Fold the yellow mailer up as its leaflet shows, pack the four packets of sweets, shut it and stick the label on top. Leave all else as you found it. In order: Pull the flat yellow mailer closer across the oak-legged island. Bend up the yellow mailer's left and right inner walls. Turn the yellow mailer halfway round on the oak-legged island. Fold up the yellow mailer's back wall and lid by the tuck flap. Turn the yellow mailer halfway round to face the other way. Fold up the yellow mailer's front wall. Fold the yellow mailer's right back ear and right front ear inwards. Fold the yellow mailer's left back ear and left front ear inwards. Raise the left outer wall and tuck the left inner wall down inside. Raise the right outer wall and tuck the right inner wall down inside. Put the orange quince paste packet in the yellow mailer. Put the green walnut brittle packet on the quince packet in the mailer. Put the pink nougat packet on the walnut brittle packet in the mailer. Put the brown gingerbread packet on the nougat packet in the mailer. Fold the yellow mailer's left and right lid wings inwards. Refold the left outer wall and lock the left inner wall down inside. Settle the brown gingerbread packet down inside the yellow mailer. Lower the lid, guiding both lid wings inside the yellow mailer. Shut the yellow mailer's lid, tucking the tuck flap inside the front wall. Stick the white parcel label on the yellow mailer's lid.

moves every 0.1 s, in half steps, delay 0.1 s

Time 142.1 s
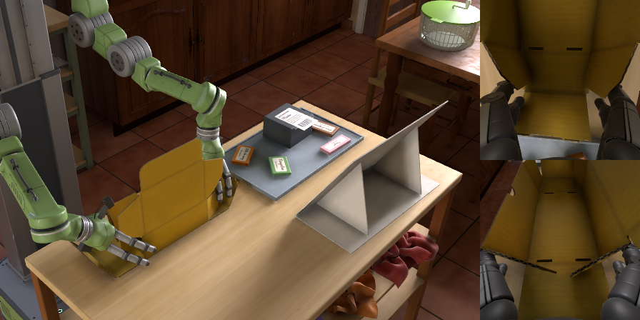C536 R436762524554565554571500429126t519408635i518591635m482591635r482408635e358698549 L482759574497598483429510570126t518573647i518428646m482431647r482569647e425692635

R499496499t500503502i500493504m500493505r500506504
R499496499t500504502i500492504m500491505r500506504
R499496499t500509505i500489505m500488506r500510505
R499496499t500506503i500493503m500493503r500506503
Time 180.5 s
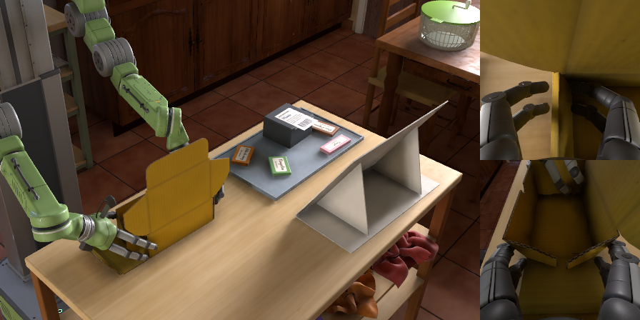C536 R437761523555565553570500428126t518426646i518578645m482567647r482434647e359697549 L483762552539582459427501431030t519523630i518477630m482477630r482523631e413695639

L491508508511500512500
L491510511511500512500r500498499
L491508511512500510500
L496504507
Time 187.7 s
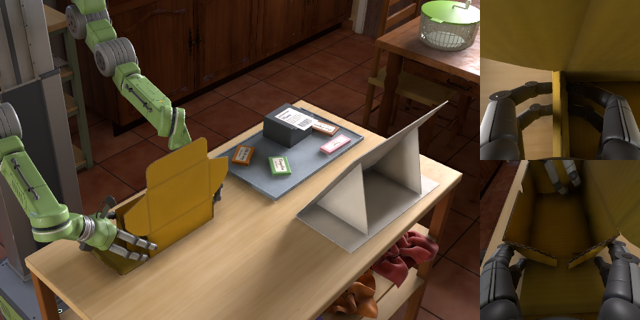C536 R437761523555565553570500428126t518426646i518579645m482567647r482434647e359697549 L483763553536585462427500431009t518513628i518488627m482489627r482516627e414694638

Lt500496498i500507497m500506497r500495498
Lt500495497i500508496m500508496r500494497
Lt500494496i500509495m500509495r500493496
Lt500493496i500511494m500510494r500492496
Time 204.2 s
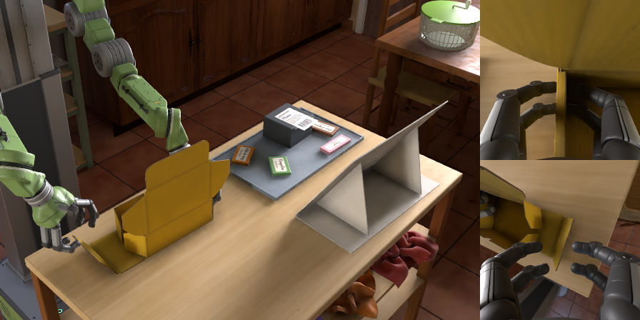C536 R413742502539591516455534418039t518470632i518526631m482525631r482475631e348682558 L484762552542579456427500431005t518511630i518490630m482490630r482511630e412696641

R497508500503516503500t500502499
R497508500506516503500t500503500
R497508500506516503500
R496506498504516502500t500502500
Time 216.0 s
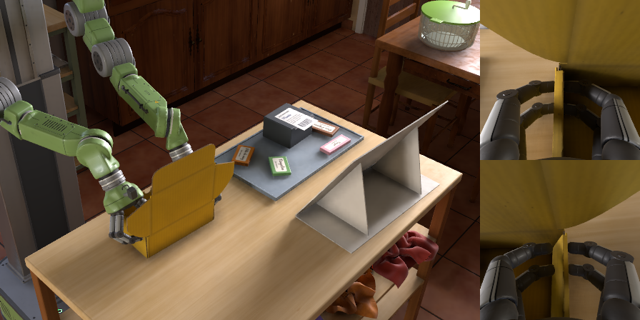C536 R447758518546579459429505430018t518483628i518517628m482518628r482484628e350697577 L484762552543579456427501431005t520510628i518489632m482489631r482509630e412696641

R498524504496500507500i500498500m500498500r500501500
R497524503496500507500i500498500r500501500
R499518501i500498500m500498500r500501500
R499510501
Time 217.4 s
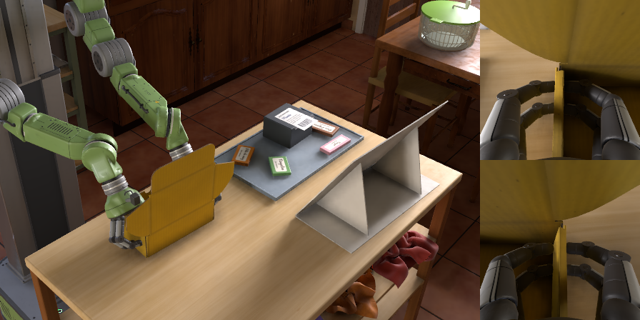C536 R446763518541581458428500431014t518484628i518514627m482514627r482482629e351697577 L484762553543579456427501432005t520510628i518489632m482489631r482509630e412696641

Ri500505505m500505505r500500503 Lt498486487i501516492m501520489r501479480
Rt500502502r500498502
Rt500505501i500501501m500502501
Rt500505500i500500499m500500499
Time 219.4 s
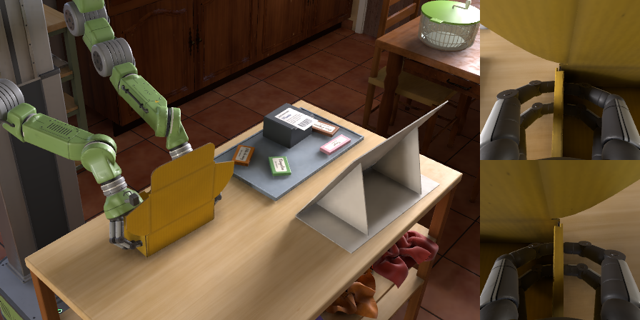C536 R445763518542580457428500430004t518490629i518510628m482510627r482489628e351698577 L484762553543579456427501431004t518509627i518489632m482489632r482509629e412696641

R496520501492500491500
R497522503489500491500t501509493i500485490r500514491
R497526503488500490500
hold
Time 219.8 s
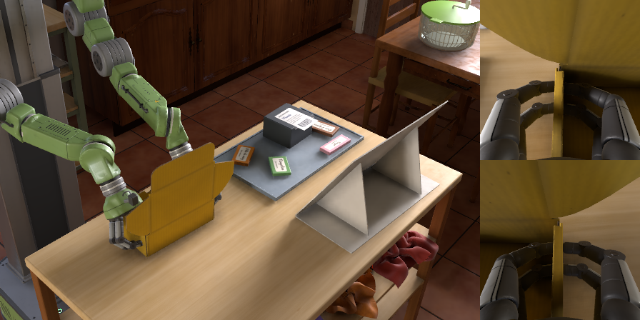C536 R445763518544579457429501430004t519490629i518510628m482510627r482489628e350698577 L484761553543579456427501431004t518509627i518489632m482489632r482509629e412696641

hold
R496526501t499508494i500487491m500488493r500512492
R496526501486502491500t499505496i500491494m500492496r500508495
Rt499503497i500494496m500494498r500505497
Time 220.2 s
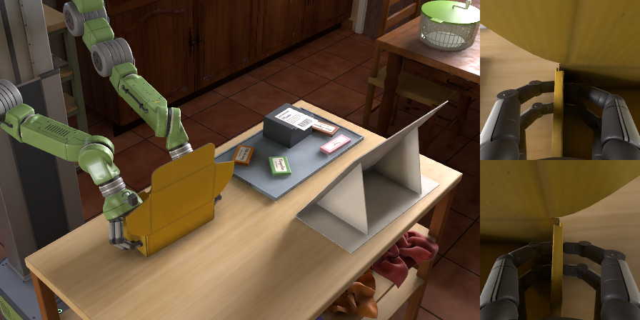C536 R445763518545579457429501429005t518490629i518511628m482510627r482489628e350698577 L484762553543579456427501431004t518509627i518489632m482489632r482509629e412696641

R496526501486504491500t500502498i500496497m500496499r500503498
R496526501486504491500t500501499i500497498m500498500r500502499 Lt500487489m500521487
Rt500500499i500498499m500499500r500501499
R494528500486504491500i500498499r500500499
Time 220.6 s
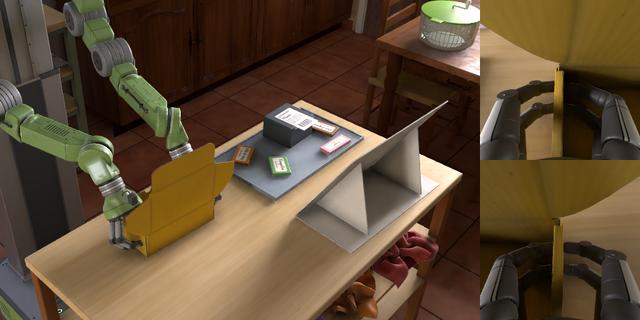C536 R445763518545578457429501429006t518489629i518511628m482511628r482488628e349698577 L484762553543579456427501431004t518509627i518489632m482489632r482509629e412696641

R494528500486504491500i500499499m500499500
Rr500499500
Rt500499500m500499500
Ri500499499m500499500
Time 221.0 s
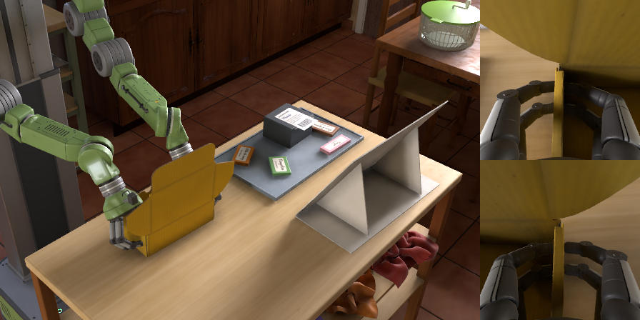C536 R446763518546577456429501429008t518488629i518512629m482511628r482487628e349699578 L484762553543579456427501431004t518509627i518489632m482489632r482509629e412696641

Rr500499500
Rm500500501
Rt500503500i500496499m500497500r500502500
R492524500490504495500t500506498i500491497m500492497r500507498
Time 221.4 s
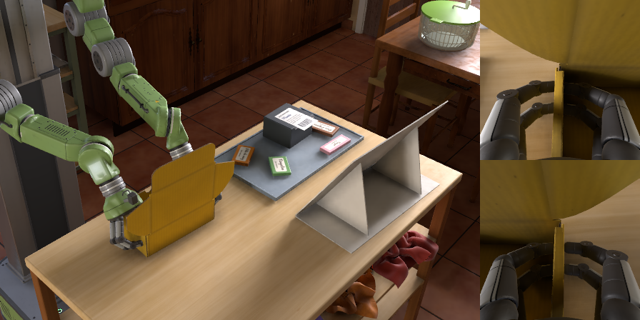C536 R446763518546577456429501429007t518489629i518512629m482511629r482487628e349699578 L484762553543579456427501431004t518509627i518489632m482489632r482509629e412696641

R493514498493504498500t500510495i500485492m500485492r500514493
R496502498497504500500t500511493i500482489m500482489r500516490
R496490498500502503500t500511493r500516490
R497484497t500506497i500490495m500491495r500508496
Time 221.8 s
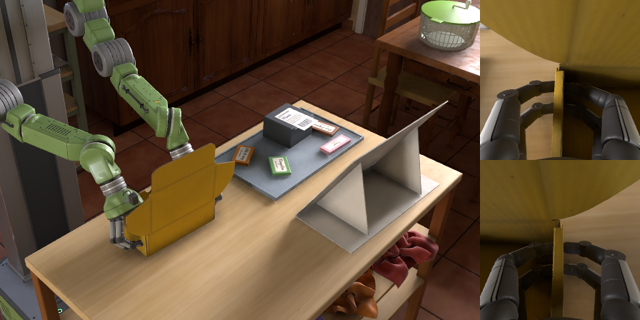C536 R445762517542579456428500430005t518490629i518511629m482510629r482489628e350698577 L484762553543579456427501431004t518509627i518489632m482489632r482509629e412696641

R497488500499500499500t500501500i500500501m500500499r500500499
Rt500499500i500501500m500501500r500499500
Rt500498500i500502500m500502500r500498500
Rt500498499i500503499m500502499r500498499
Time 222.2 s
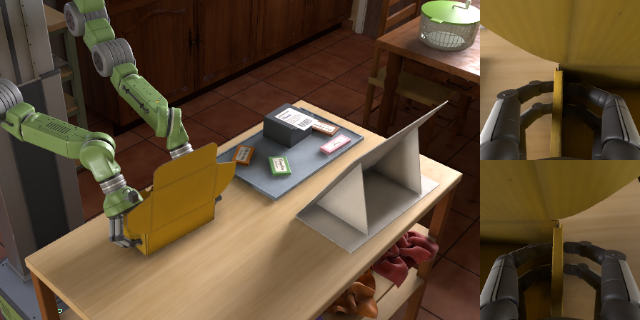C536 R445761517543579456428500430008t518488629i518512629m482512629r482487629e350698577 L484762553543579456427500431004t518509627i518489632m482489632r482509629e412696641

R500498500500500500500t500497499i500503499m500503499r500497499
Rt500493500i500506500m500507500r500493500
Rt500492501i500506501m500507501r500492501
Rt500495502i500505502m500505502r500493502
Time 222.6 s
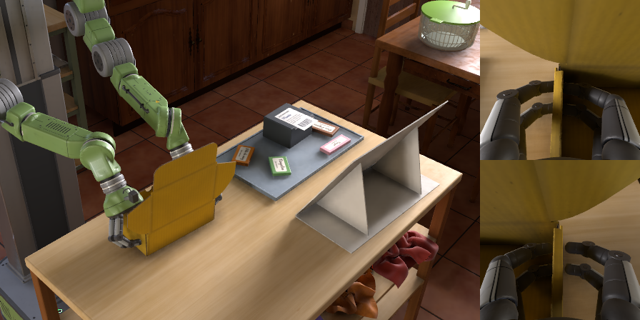C536 R445761517543579456428500430022t518480630i518518629m482518629r482479629e350698577 L484762553543579456428500431004t518509627i518489632m482489632r482509629e412696641

Rt500499501r500495502
Rm500501501
hold
Rr500501501
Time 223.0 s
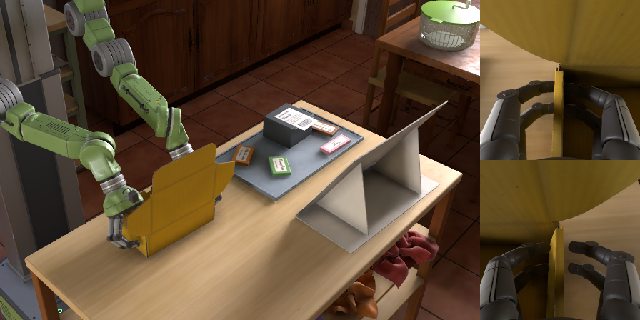C536 R445761517543579456428500430023t518480630i518520630m482519631r482475631e350698577 L484762553543579456427501431004t518509627i518489632m482489632r482509629e412696641

hold
Rr500503500
R499502501i500499500m500499500r500502499 Lt500493495i500509496m500511494r500488491
R497506503501500501500t500504498i500494497m500493497r500507496 Lt500500499i500501500m500501500r500499500
R496508501t500508496i500488494m500488494r500513493 Lt500501500i500499500m500499500r500501500
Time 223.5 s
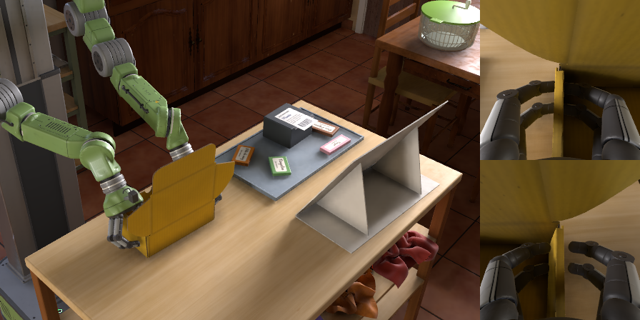C536 R445762517543579456428500430021t518481630i518518630m482518630r482477630e350698577 L484762553543579456427501431005t518509628i518489632m482489632r482510629e412696641

R496508501503500503500t500509495i500486492m500486492r500516492 Lt500502500i500498500m500498500r500502500
R497508503t500504498i500493497m500493497r500509496 Lt500501499i500498500m500498500r500502499
R497506503501500501500t500500502i500501502m500501502r500499502 Lt500502500i500497500m500498500r500502500
R497506503501500501500t500498503i500502504m500503504r500497504 Lt500507501i500492499m500493499r500506500
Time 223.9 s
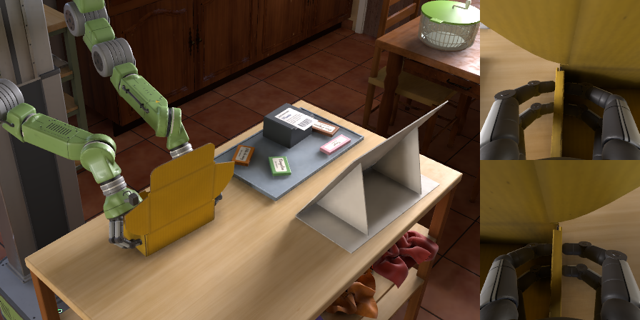C536 R445763517542580457428500430006t518488626i518510625m482509625r482487626e350698577 L484762553543579456427501431009t518512627i518487632m482486632r482512629e412696641

Ri500503503r500496503 Lt500506502i500494499r500505501
R499502501t500501501i500500502m500500502r500500502 Lt500504502i500497499m500496499r500504501
Li500500499m500500499r500502501
Rt500505499i500494498m500494498r500507498 Lt500500501m500501500
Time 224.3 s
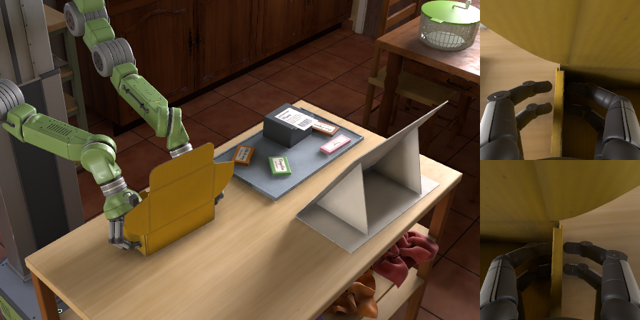C536 R445764518541581458428500430010t518486629i518512629m482511629r482484629e351698577 L484762553542579455427500431021t518518630i518481631m482481631r482517630e412696641

Rt500509496i500487493m500488493r500513493 Lm500501500
Rt500513492i500482488m500482488r500518488 Lr500501500
Rr500516490
hold
hold
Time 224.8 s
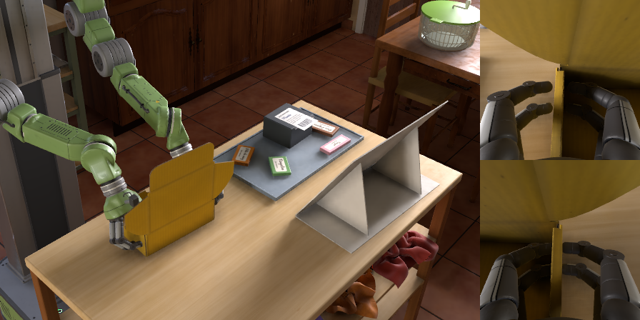C536 R445764518541581458428500431005t518489629i518510628m482509629r482488628e351698577 L484762553542579456427500431020t518518630i518482631m482482631r482518630e412696641

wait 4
R499502501496498498500
R499506501493498496500
R499508501495500494500
R499512501493500493500
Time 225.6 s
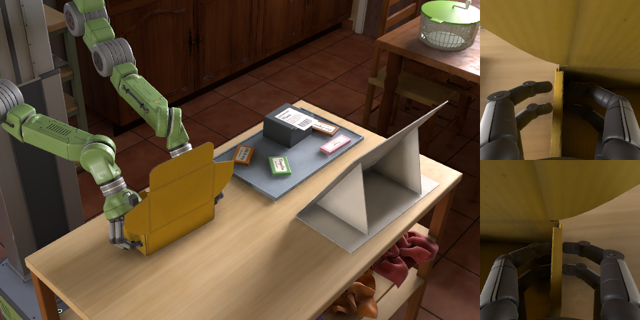C536 R445764518543580457428501430004t518489629i518509629m482509628r482488628e350698577 L484762553543579455427500431020t518518630i518482631m482482631r482518630e412696641

R497516500490500493500
R497520500489500494500
R497520500490500493500
hold
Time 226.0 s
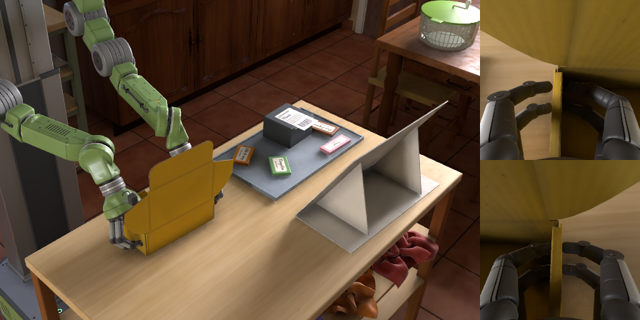C536 R445764518544579457429502430004t518489629i518509629m482509628r482488628e350698577 L484762553543579455427500431020t518518630i518482631m482482631r482518630e412696641

hold
R496520498489502494500
hold
hold
R496520498t501510493i500485490m500486490r500514491
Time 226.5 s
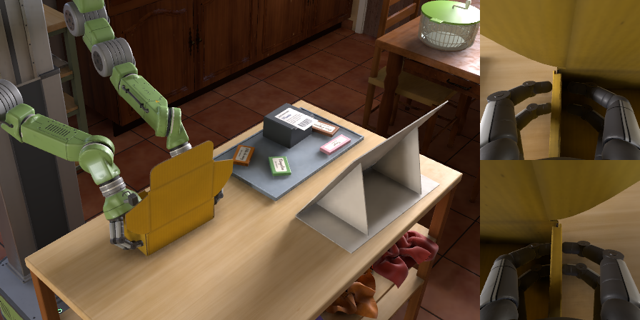C536 R445764518544579457429501429004t518489629i518509629m482509628r482488628e350698577 L484762553543579455427500431020t518518630i518482631m482482631r482518630e412696641

R496522498487502493500t501508495i500489493m500489494r500510494
R496522498486502491500t500506497i500492495m500492496r500507496
Rt500504497i500494496m500494497r500505497
R496524498486504491500t500503498i500495497m500495498r500504498
R496526498i500496497m500497498r500503498
R496528498486504488500t500502499i500497498m500497499r500502499
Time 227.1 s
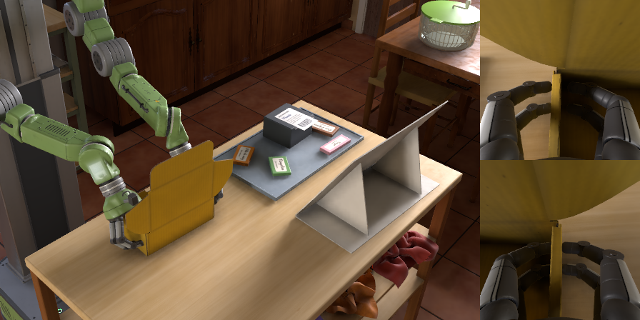C536 R445764518544578457429501429005t519488630i518509629m482509628r482487628e350699577 L484762553543579455427500431020t518518630i518482631m482482631r482518630e412696641

Ri500498498m500498499
Ri500498499r500501500
Rm500498499
Rt500502499i500498499
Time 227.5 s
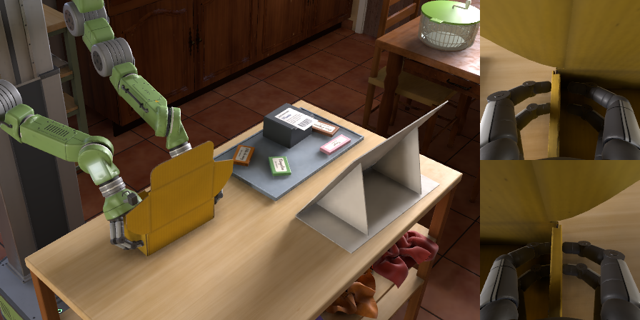C536 R446763518546578457429502429006t518488630i518510629m482509629r482487629e349699577 L484762553543579455427500431020t518518630i518482631m482482631r482518630e412696641

hold
R493528498m500498499
R493520498489504497500t500501499
R493510498493504498500r500501500
R494500497494504500500
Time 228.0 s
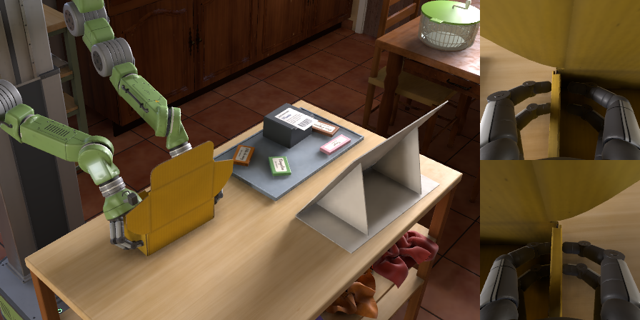C536 R445764518544579457429501429006t519487630i518510629m482509629r482487629e350698577 L484762553542579456427500431020t518518630i518482631m482482631r482518630e412696641

R496490498496502501500i500499499m500499499r500501499
R499490499497502500500t500501500i500499500m500499500r500501500
R500492500t500499500i500501500m500501500r500500499
Rm500502500r500499500
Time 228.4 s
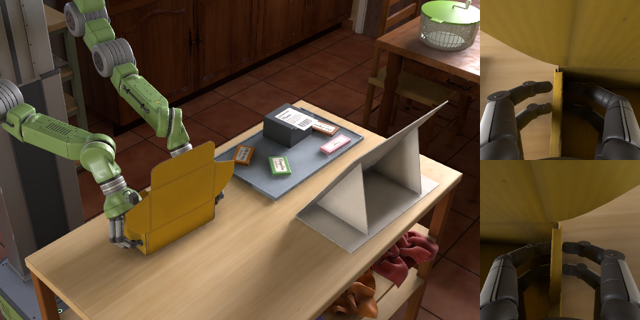C536 R445762517542580457428500430007t519487630i518510629m482510629r482486629e350698577 L484762553542579456427500431020t518518630i518482631m482482631r482518630e412696641

Rt500498500i500502500m500502500r500498500
Rt500497500i500503500m500503500r500497500
Rt500495500i500506500m500506500r500495500
Ri500506501m500506501r500495500
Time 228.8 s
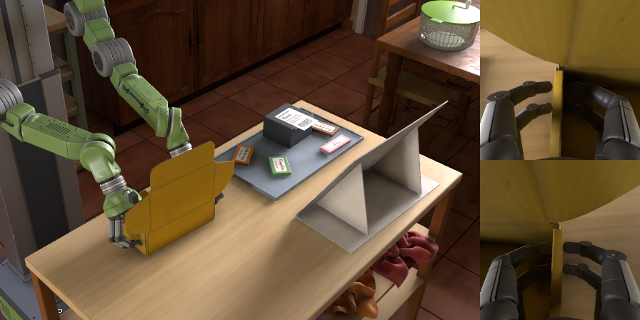C536 R445762517543579456428500430013t518484630i518513629m482512629r482483630e350698577 L484762553542579455427500431020t518518630i518482631m482482631r482518630e412696641

Rm500505501r500495500
Ri500503501m500503501
Rm500502501r500498501
hold
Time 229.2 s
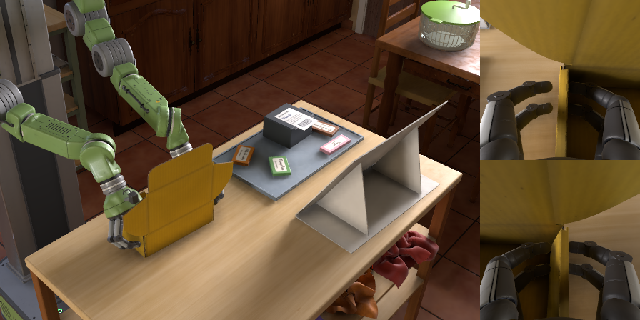C536 R445762517543579456428500430022t518481630i518518630m482518630r482477630e350698577 L484762553542579455427500431020t518518630i518482631m482482631r482518630e412696641

hold
hold
Rr500501500 L484464518503502503500t500505500i500495500m500495500r500505500
Rr500502500 L468428533507506507500
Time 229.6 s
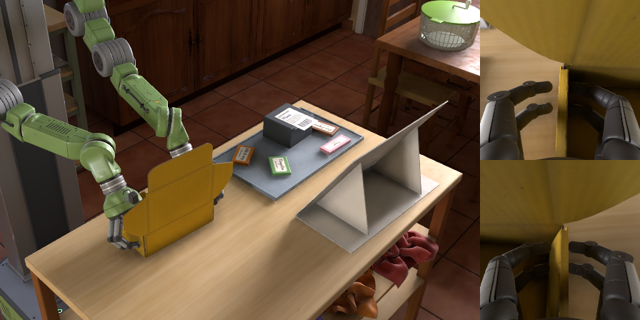C536 R445762517543579456428500430022t518481630i518519630m482518630r482476631e350698577 L482757555541580456427500432025t518520630i518480631m482480631r482520630e411695642

L464412540514506512500i500496500m500496500
Rr500502500 L468416542518506516500i500499500m500499500
Rr500502500 L492432544515522516500t500506500i500494500m500494500r500506500
Rr500502500 L516452546511542514500t500511502i500489502m500489502r500511502
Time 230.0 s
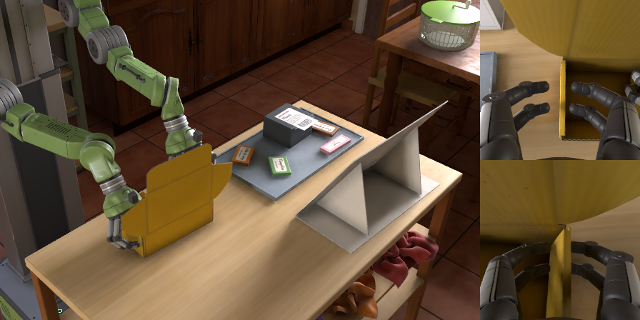C536 R445762517543579456428500430022t518481630i518519631m482518630r482477631e350698577 L477741564527588460419499442035t518526630i518475631m482475631r482525631e409688647

L534468545505556511500t500513507i500486508m500486508r500514508
Rr500502499 L543478545500564508500t500510507
L547484547497566508500t500505505i500494505m500494505
L547484544498564510500
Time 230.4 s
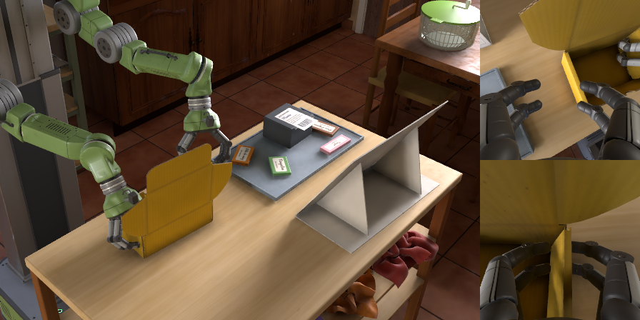C536 R445762517543579456428500430023t519481630i518519631m482518630r482478631e350698577 L485738572505589454402494479059t518537638i518462638m482462638r482538638e418686645

Rr500502500 L547484541498562510500t500501501
Ri500499500 L546484542497562508500
L546484542498562507500t500501500
L541484538498558507500
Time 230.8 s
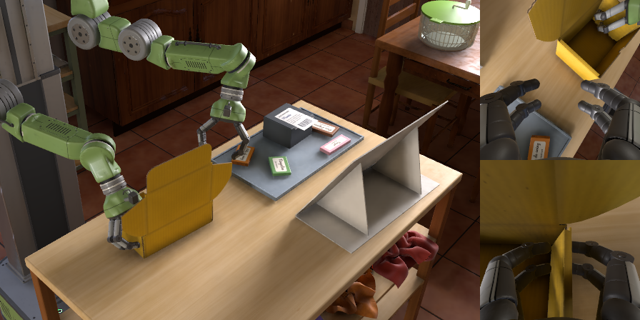C536 R445762517543579456428500430023t518481630i518520631m482519630r482479631e350698577 L495734582474587458406487531061t518538638i518462639m482462639r482538638e438680640

L525488523498536504500
L508492509
Rr500500499 L497496503501502499500
hold
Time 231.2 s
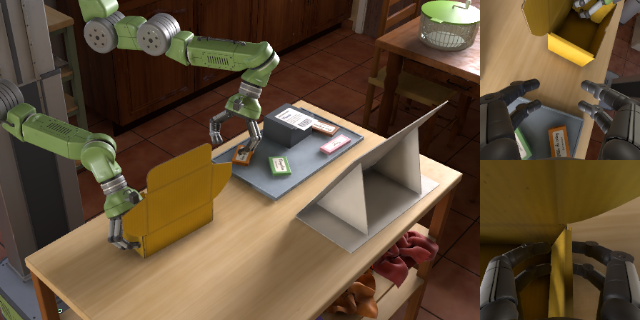C536 R445762517543579456428500430023t518481630i518520631m482519630r482479631e350698577 L498733585469586460410486541061t518538638i518462639m482462639r482538638e446676639

Lr500501500
Lt500509503i500491503m500491503r500510503
Lt500531503i500469504m500469504r500531504
Ri500498500 Lt500551495i500452498m500452498r500548498
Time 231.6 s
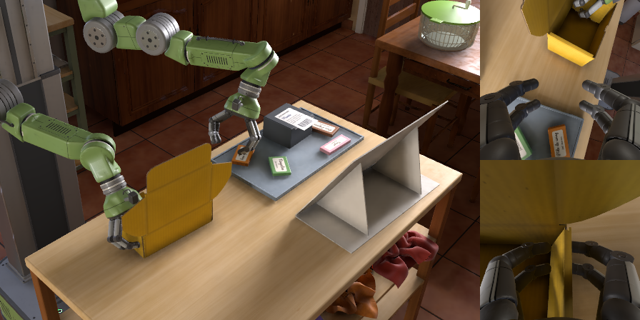C536 R445762517543579456428500431023t519481630i518519631m482519630r482479630e350698577 L498733584469586461410486541100t519559642i518443643m482443643r482557643e446676639

Lt500550487i500448488m500448488r500552488
L497498500i500466487m500466487r500533487
Rr500501500 Lt500512492i500482489m500481489r500518489
Lt500504496
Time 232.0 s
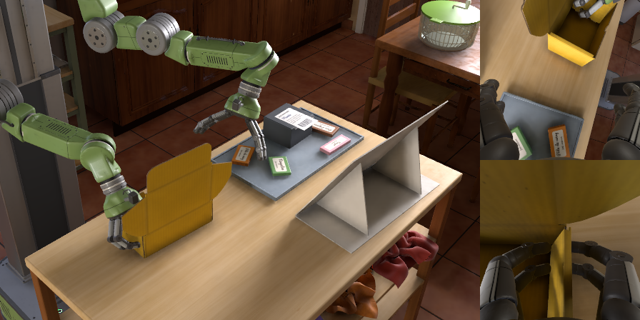C536 R445762517543579456428500431022t518481630i518519631m482519630r482478630e350698577 L498733584469586461410486541126t519599629i518400630m482399630r482599631e446676639

Ri500499499
L497500500499502501500t500499501i500503502m500502501r500496502
L496506493489510503500t500495504i500506503m500510505r500494503
Rr500501500 L495512486480520505500i500506503m500511506r500494503
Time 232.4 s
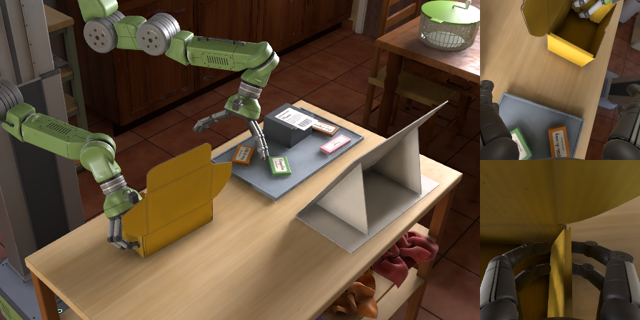C536 R445762517543579456428500431022t518481630i518519631m482519630r482478631e350698577 L497734584467585459411486544126t519599629i518402632m482402631r482596633e447676639

L493516481476524506500t500496504i500506503m500505503r500495503
L493516481474526505500t500495504i500504502m500503502
L493516481474526505500t500495504
L492518480476524506500t500497502i500506504m500507504r500494504
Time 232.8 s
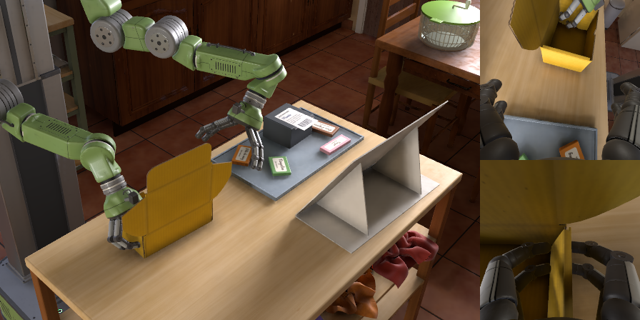C536 R445762517543579456428500431022t518481630i518519631m482519630r482478631e350698577 L496738579452573451424493564126t519592635i518409635m482409635r482591636e454678637

L488522478476524506500t500499501i500501501m500501500r500499500
L485530476477524505500t500498501i500503502m500504502r500496502
L475546471484514504500t500499501i500498499m500498499r500502499
L463560466493506501500
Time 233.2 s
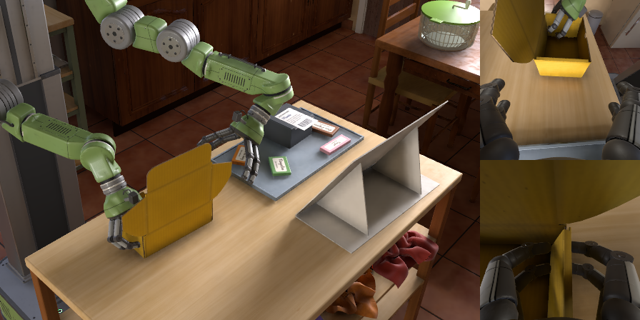C536 R445762517543579456428500431022t518481630i518519631m482519630r482478631e350698577 L493745574443564449433499575126t519590636i518411637m482412637r482588637e460680633

L456566465
L453564462
L449554458
L445540453
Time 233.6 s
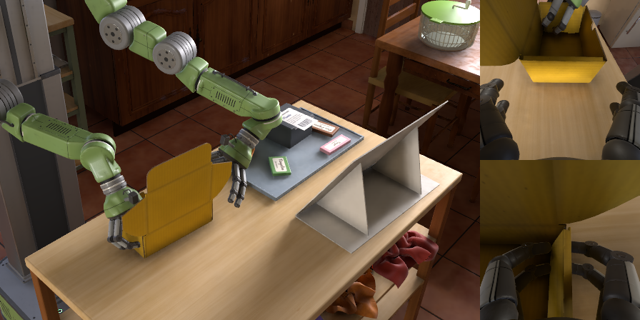C536 R445762517543579456428500431022t518481630i518519631m482519630r482478631e350698578 L482759564442564450434500575126t519590636i518410636m482410636r482590636e456688629

L453524462
L467510474
L482502487
Le483538508
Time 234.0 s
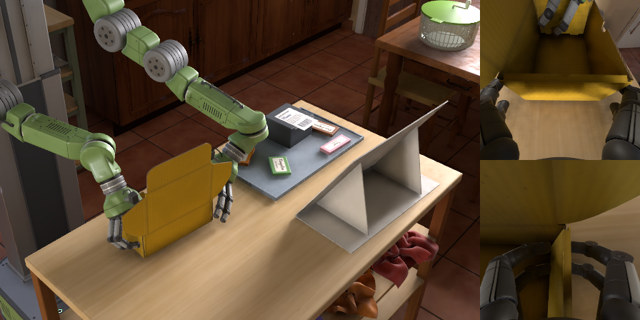C536 R445762517543579456428500431022t518481630i518519630m482519630r482478631e350698577 L476762559443564449434500575126t519590636i518410636m482410636r482590636e451691627

Le487536510
hold
Ri500499500 Lt500497502i500503502m500502502r500497502
Lt500495504i500505504m500504504r500495504
Ri500499500 L497496503m500505504r500495504
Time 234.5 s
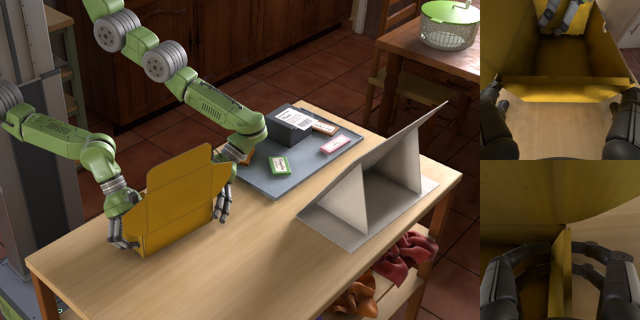C536 R445762517543579456428500431022t519481630i518519631m482519630r482478631e350698577 L476762559443564449434500575126t519587638i518413638m482412638r482587639e451691627

Ri500500499 L497494503t500496503i500505503m500506504r500495503
Lt500501499i500506504m500506504r500494504
L497496500t500497501i500504502m500506503r500495502
Ri500499500 L497494500t500494503i500508504m500509504r500492504
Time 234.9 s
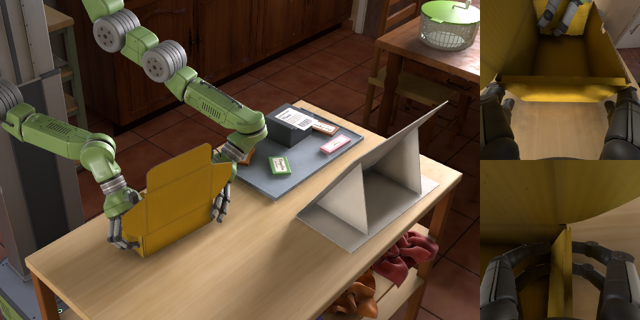C536 R445762517543579456428500430023t518481630i518520630m482519630r482478631e350698577 L476761559443564449434500575126t519585640i518418642m482419643r482581642e451691627

L499496501t500492504i500509504m500510504r500490504
L499496501t500495503i500506503m500506503r500494503
Lt500492505i500508504m500508504r500492504
Li500508504
